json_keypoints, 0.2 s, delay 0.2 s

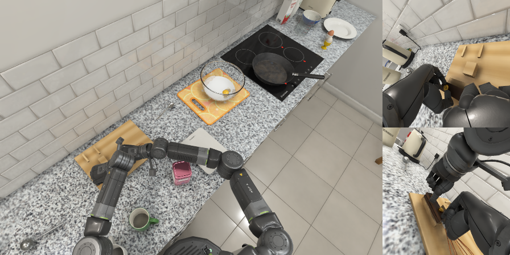R 644 50 57, 25 39 -89, 48 75 46, 0, tips 21 44 80, 18 45 124, 6 43 74, -10 40 66, -22 39 60. L 631 131 47, 0 1 -100, -51 -86 0, 9, tips 18 -30 106, 18 -64 108, 7 -44 74, -10 -40 66, -21 -39 60. Base. Camera 195 91 1046, 37 -37 -85, -58 -81 10
{"right": {"points": [614.1, 3.4, 163.4, 639.0, 42.9, 52.4, 648.6, 57.9, 61.6], "thumb": [20.9, 43.6, 80.4], "index": [18.3, 45.1, 123.5], "middle": [6.0, 43.5, 74.1], "ring": [-10.3, 40.3, 66.1], "little": [-22.1, 38.8, 59.6]}, "left": {"points": [630.7, 130.8, 166.5, 623.3, 118.8, 46.5, 638.1, 143.9, 46.6], "thumb": [17.6, -29.9, 106.2], "index": [17.6, -64.4, 108.2], "middle": [6.6, -43.7, 74.2], "ring": [-9.6, -40.3, 66.2], "little": [-21.2, -38.8, 59.8]}, "base": [0.0, 0.0, 0.000]}

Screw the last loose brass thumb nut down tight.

{"right": {"points": [614.2, 4.2, 148.1, 637.4, 41.2, 35.9, 647.0, 56.4, 44.7], "thumb": [21.5, 44.4, 80.1], "index": [19.7, 35.7, 119.4], "middle": [5.9, 43.2, 74.1], "ring": [-10.3, 40.2, 66.6], "little": [-21.9, 38.8, 59.6]}, "left": {"points": [630.0, 128.7, 165.4, 623.2, 119.8, 45.4, 636.9, 138.8, 45.5], "thumb": [17.6, -32.0, 105.8], "index": [18.3, -59.1, 107.4], "middle": [6.6, -43.7, 74.4], "little": [-21.0, -38.8, 59.9]}}
